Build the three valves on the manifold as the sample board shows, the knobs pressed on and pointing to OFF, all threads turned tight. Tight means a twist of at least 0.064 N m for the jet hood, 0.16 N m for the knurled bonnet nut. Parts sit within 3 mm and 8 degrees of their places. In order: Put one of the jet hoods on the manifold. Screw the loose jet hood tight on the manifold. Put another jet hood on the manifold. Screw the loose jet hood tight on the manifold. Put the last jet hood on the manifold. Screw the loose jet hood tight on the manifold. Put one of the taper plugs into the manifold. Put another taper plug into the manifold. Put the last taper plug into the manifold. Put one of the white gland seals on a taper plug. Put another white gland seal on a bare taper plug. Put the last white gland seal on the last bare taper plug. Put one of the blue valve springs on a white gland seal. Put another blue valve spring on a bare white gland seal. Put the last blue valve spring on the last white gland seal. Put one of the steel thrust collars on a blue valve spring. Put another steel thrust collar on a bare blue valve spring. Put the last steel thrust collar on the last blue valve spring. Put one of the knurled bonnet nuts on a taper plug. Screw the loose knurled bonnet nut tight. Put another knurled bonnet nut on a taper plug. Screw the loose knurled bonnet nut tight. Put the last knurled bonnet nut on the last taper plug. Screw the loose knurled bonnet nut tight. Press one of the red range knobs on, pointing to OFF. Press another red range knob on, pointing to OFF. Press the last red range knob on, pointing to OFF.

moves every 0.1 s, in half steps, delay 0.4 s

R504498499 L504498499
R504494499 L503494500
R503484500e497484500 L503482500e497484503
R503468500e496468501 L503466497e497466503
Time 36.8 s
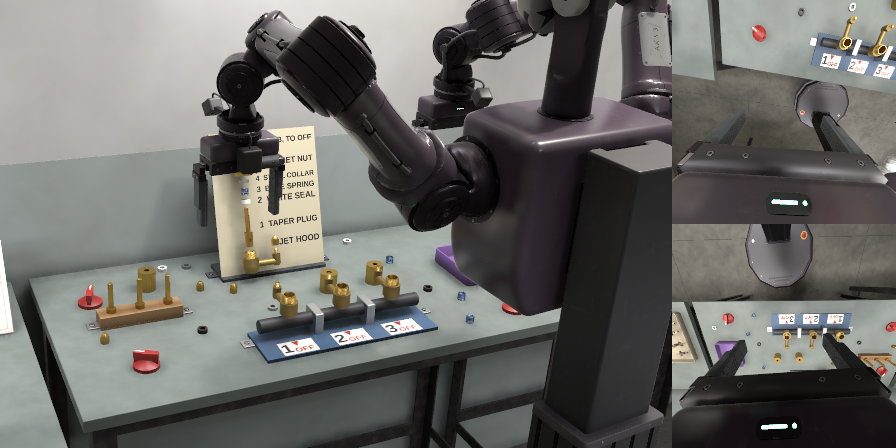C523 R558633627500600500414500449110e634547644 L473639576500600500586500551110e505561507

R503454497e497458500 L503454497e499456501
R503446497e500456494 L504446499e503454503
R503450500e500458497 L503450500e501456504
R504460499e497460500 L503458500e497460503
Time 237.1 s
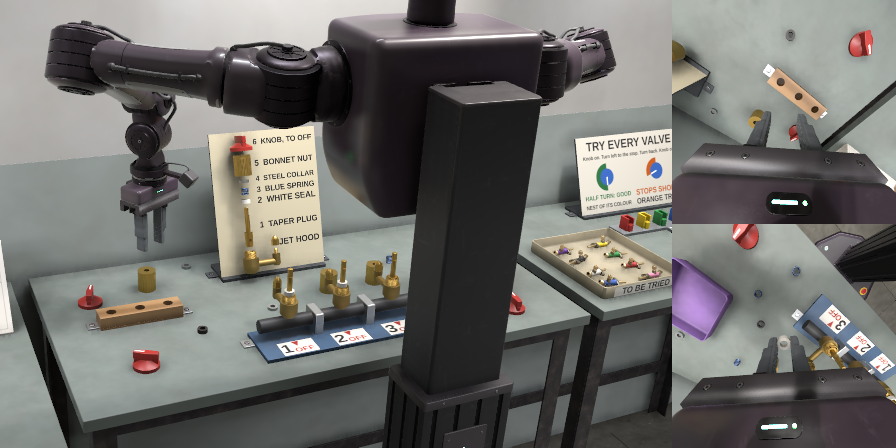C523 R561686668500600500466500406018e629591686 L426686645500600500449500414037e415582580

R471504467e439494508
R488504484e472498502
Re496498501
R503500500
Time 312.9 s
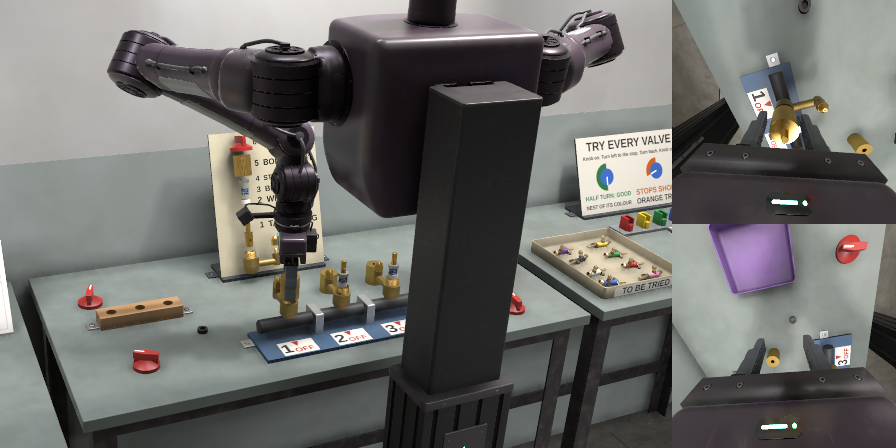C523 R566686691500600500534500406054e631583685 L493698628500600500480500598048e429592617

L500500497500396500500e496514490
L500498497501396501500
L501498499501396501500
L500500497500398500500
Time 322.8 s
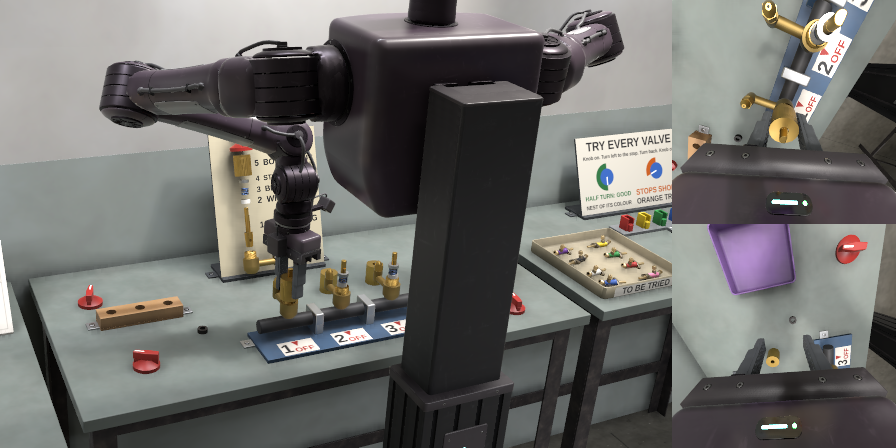C523 R566686691500600500534500406054e631583685 L493698628500600500551500414036e427601611

L500498497500604500500
L500498497500604500500e504478513
L500498497500604500500
L500498497500604500500
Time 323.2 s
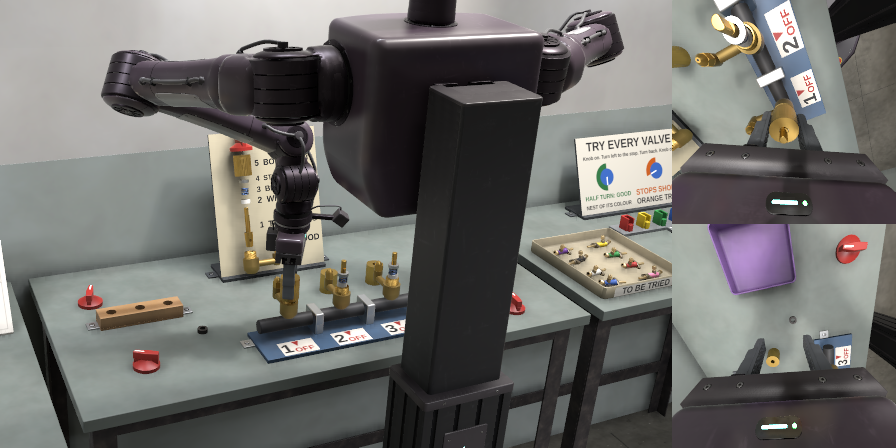C523 R566686691500600500534500406054e631583685 L493698628500600500485500401036e428598613

L500498497500604500500e509476516
L499498496500602500500
L499498496500604500500
L499498496500604500500e500492503
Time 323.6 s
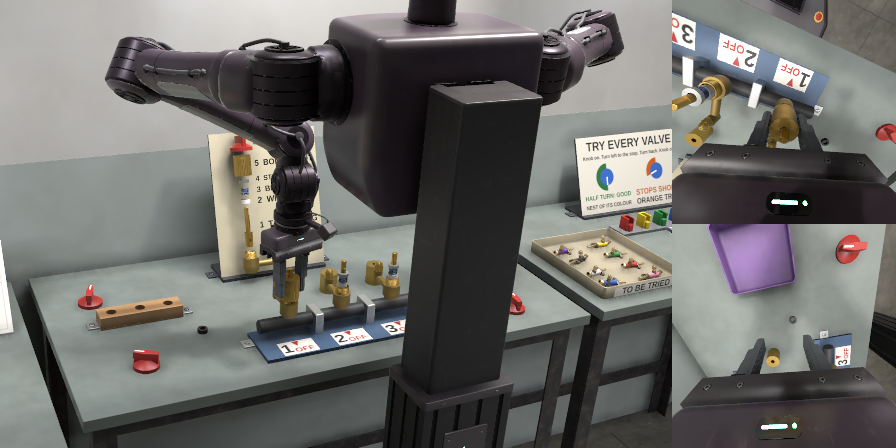C523 R566686691500600500534500406054e631583685 L493698628500600500419500441036e429594616

L499498496500604500500
L499498496500604500500e507492504
L499498496500604500500e497502497
L497498497500604500500
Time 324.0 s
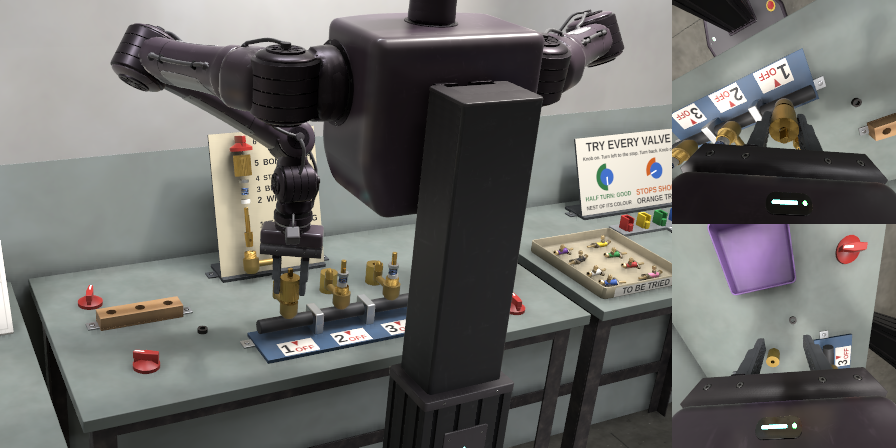C523 R566686691500600500534500406054e631583685 L493698628500600500401500515036e431589619

L497498497500602500500e497506494
L497498497500602500500
L497498497500604500500e501494501
L497496497500604500500e497498497
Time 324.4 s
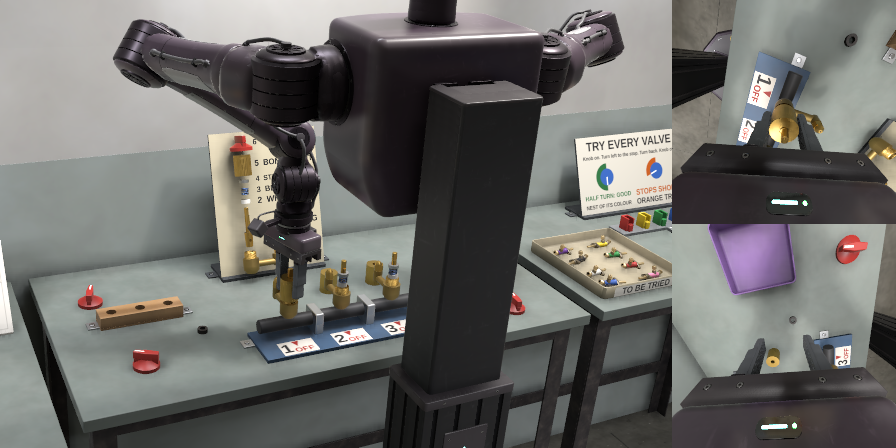C523 R566686691500600500534500406054e631583685 L493698628500600500441500581036e431589620

L497496497500604500500
L497496497500604500500
L499496499500596500512
L499496499500560500500
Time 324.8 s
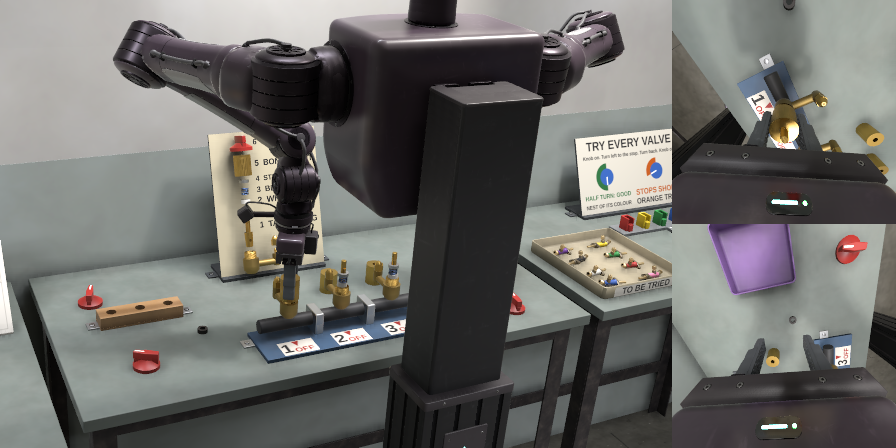C523 R566686691500600500534500406054e631583685 L493698628500600500516500599036e431588620

hold
L499496499500504500500
hold
hold
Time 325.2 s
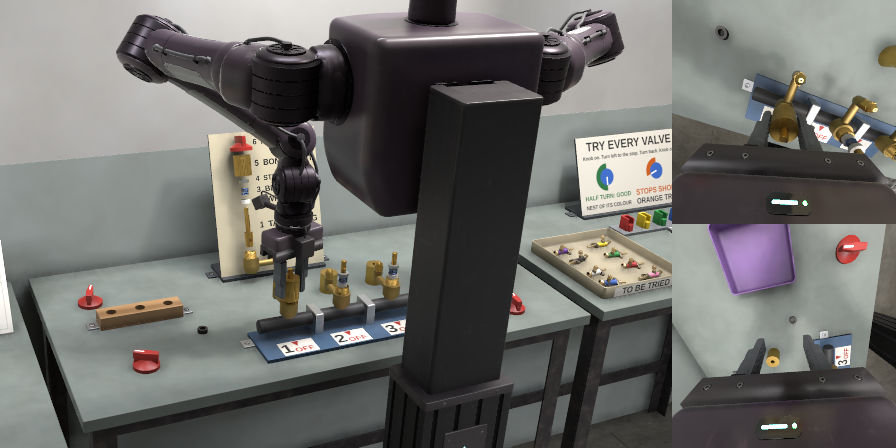C523 R566686691500600500534500406054e631583685 L493698628500600500580500560036e433586622

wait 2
L500500497500456500500
L500500497500412500500
L499500499501398499500
L499500499503396500500
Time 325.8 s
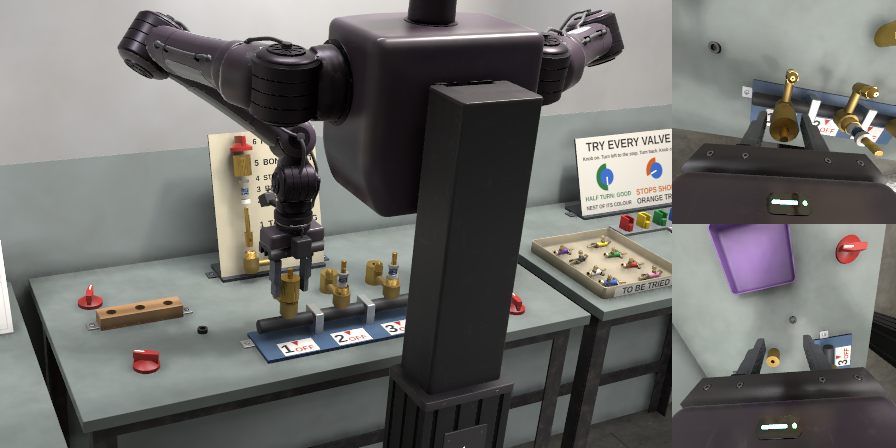C523 R566686691500600500534500406054e631583685 L493698628500600500585500552048e433585622

L500500497500396500500
L500500497500396500500
L499500499500396500500
L499500499500398500500e495516489
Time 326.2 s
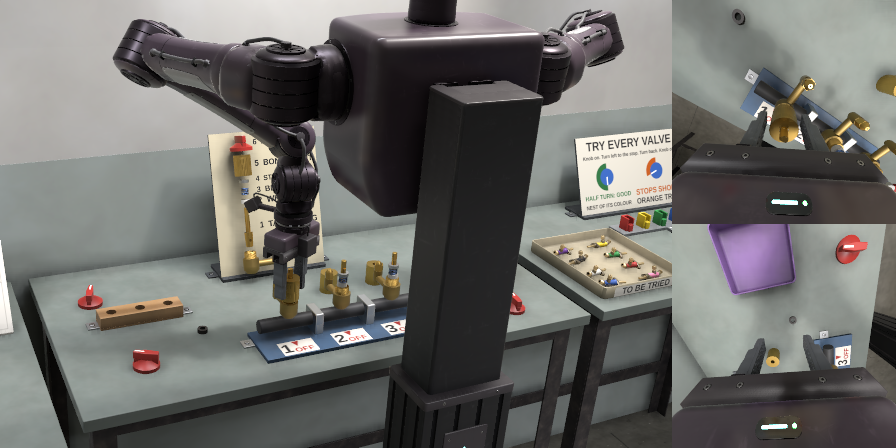C523 R566686691500600500534500406054e631583685 L493698628500600500548500588048e431589619

L500498497500398500500
L500498497500396500500
L500500497500396500500
L499500499500396500500
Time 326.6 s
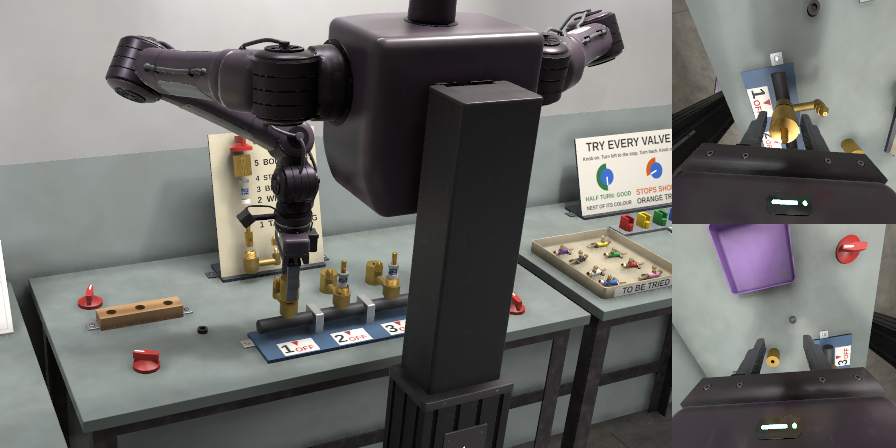C523 R566686691500600500534500406054e631583685 L493698628500600500471500596048e429594616

L500500497501398501500e495514491
L500500497501398501500
L501498499500396500500
L500500497500396500500
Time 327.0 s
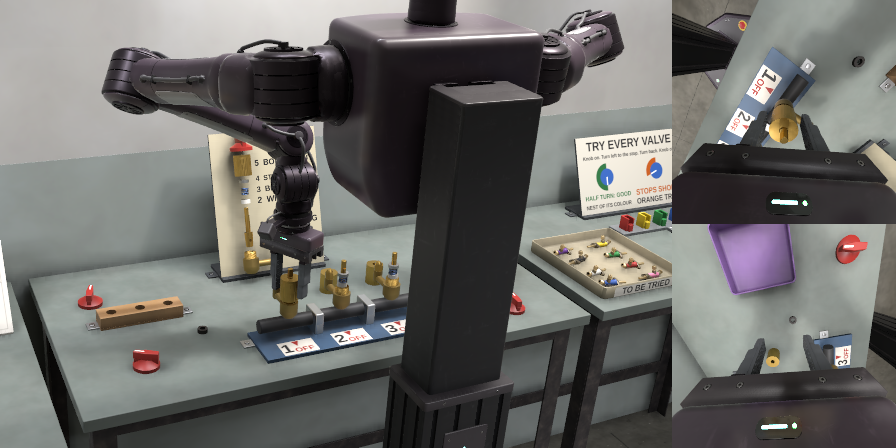C523 R566686691500600500534500406054e631583685 L493698628500600500412500547048e427599613

L500500497500398500500
L500500497500398500500e500514492
L500500497500396500500e500500500
L499498499500396500500e500488506
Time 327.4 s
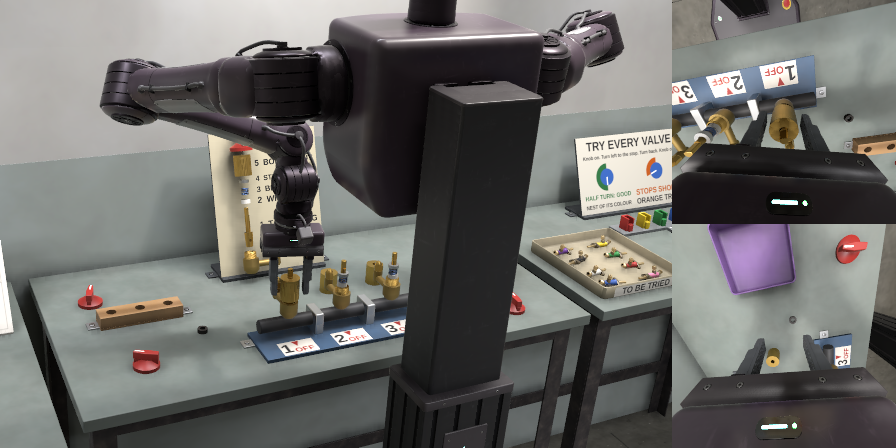C523 R566686691500600500534500406054e631583685 L493698628500600500404500471048e427602610

L501498499500396500500
L501500499500396500500e500506497
L500500497500398500500e500496503
L499498499500398500500
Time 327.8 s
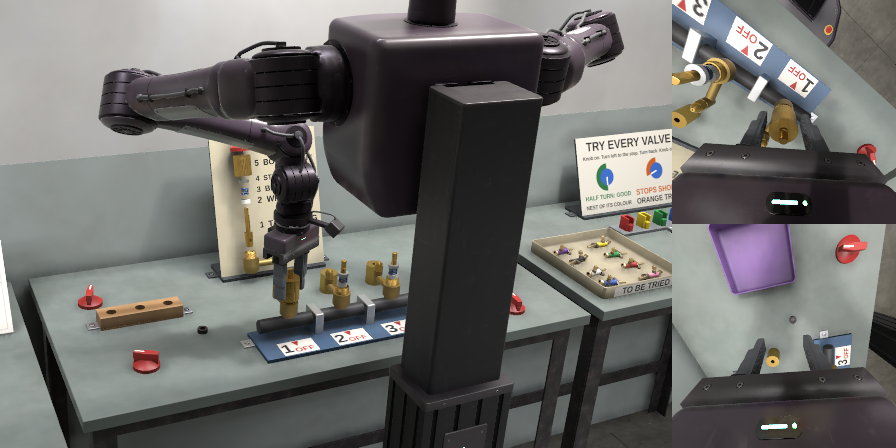C523 R566686691500600500534500406054e631583685 L493698628500600500453500412048e426605608

L500500497500396500500e499506496
L500500497500404500500e500492506
L500498497500440500500
hold
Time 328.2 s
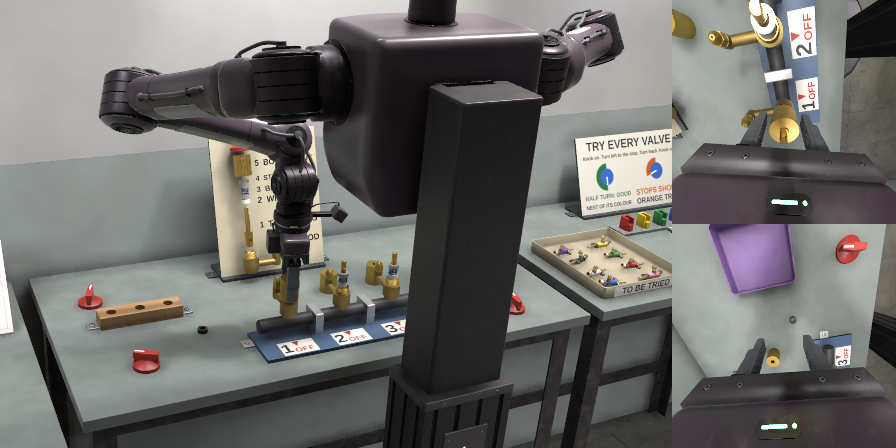C523 R566686691500600500534500406054e631583685 L493698628500600500529500404048e426605609

hold
L500500497500500500482
hold
hold
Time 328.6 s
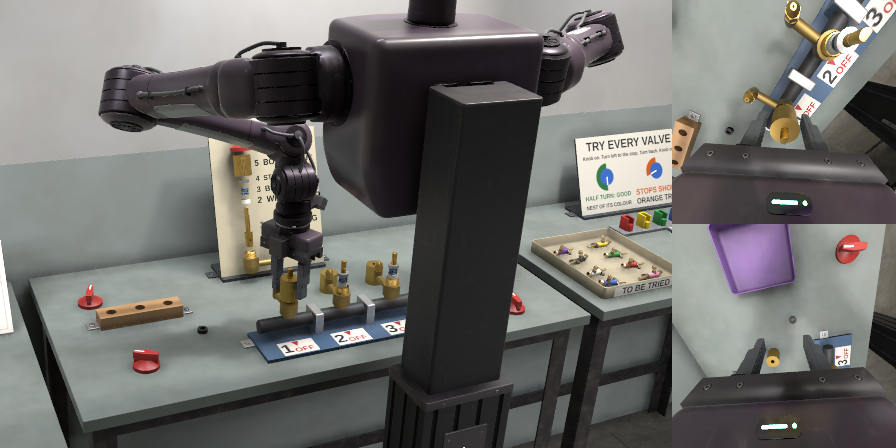C523 R566686691500600500534500406054e631583685 L493698628500600500581500442048e426604609

hold
hold
hold
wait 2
L499500499500508500500e501492504
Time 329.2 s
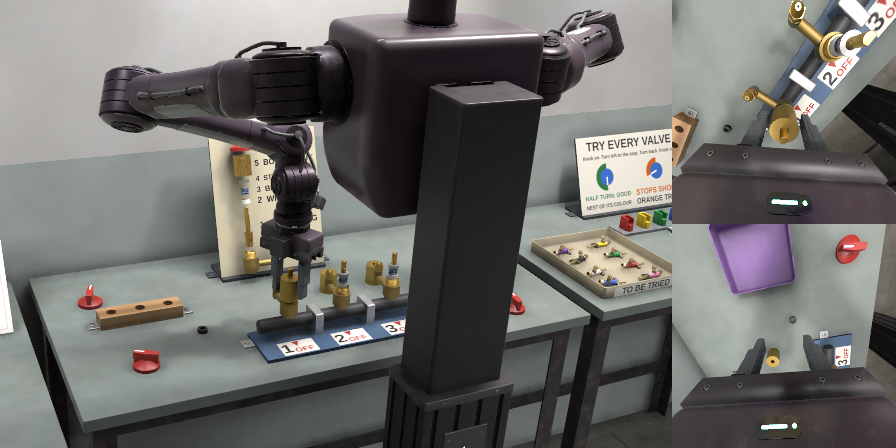C523 R566686691500600500534500406054e631583685 L493698628500600500582500443039e426604609

L499500499500544500500e501488507
L499500499500582500500
L499500499500600500500e500482511
L499500499500604500500
L499500499500604500500e502478514
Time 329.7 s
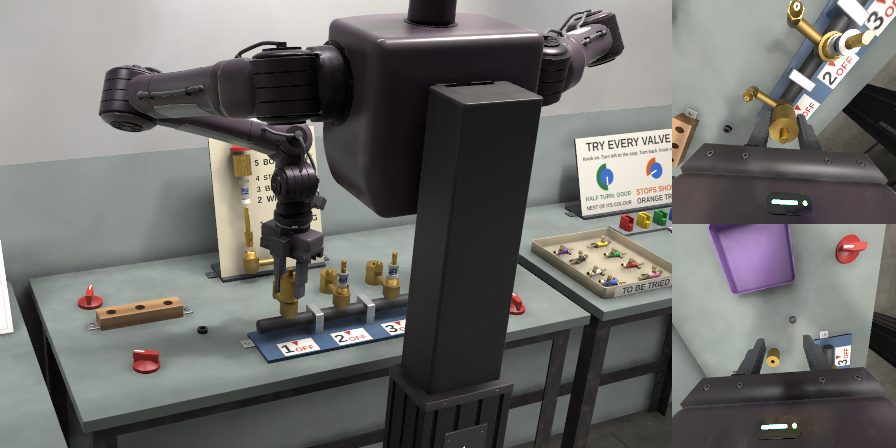C523 R566686691500600500534500406054e631583685 L493698628500600500581500441036e427604609

L500500497501602499500
L500500497501602499500
L500498497500604500500e505480514
L500498497500604500500
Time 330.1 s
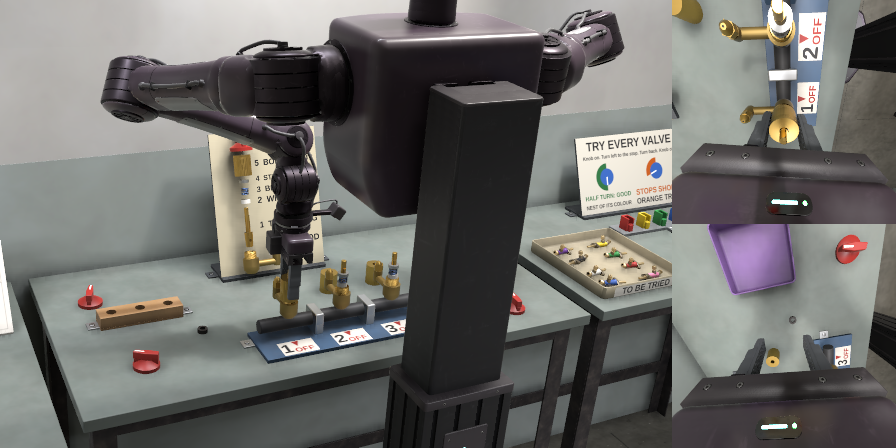C523 R566686691500600500534500406054e631583685 L493698628500600500524500403036e427601612

L500498497500602500500e505478514
L500498497500604500500
L500498497500604500500e508474517
L500498497500604500500
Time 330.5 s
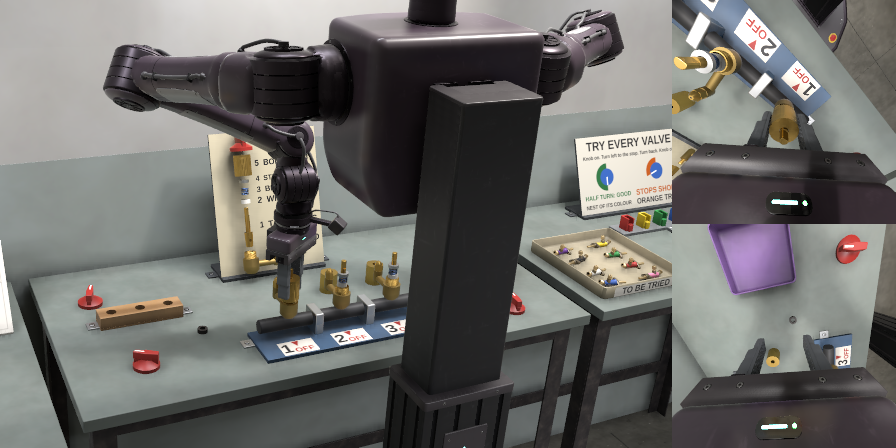C523 R566686691500600500534500406054e631583685 L493698628500600500440500420036e429595615

L499498499500604500500
L499498499500602500500e500492503
L499498499500602500500
L500498497500604500500e499502499
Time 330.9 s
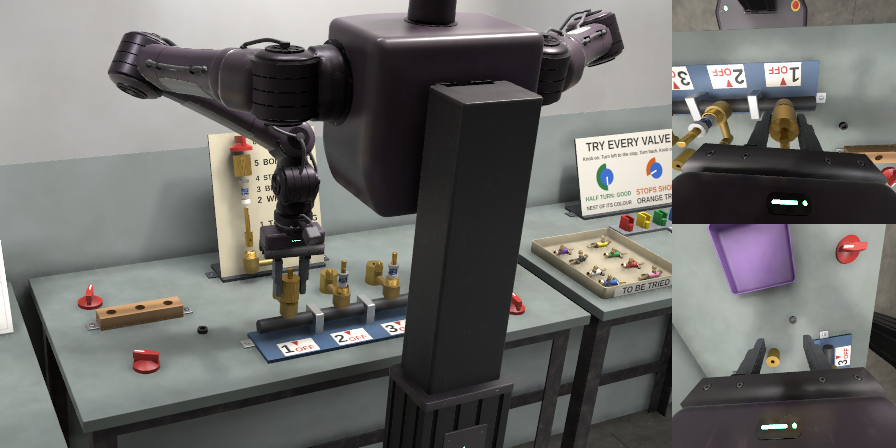C523 R566686691500600500534500406054e631583685 L493698628500600500403500476036e430592618

L499498499500604500500
L499498499500604500500e500492503
L499498499500604500500e496502496
L499498499500602500500
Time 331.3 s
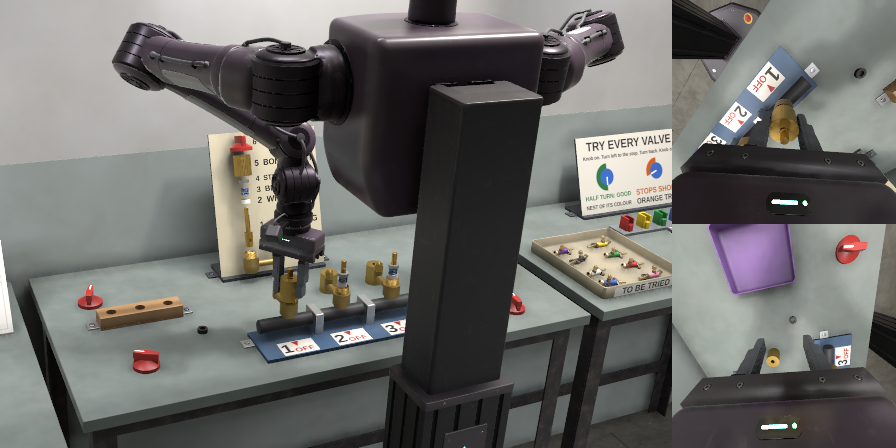C523 R566686691500600500534500406054e631583685 L493698628500600500414500552036e431589620

L499498499500604500500e497502497
L499498499500604500500e496502496
L499498499500604500500
L499498499500604500500
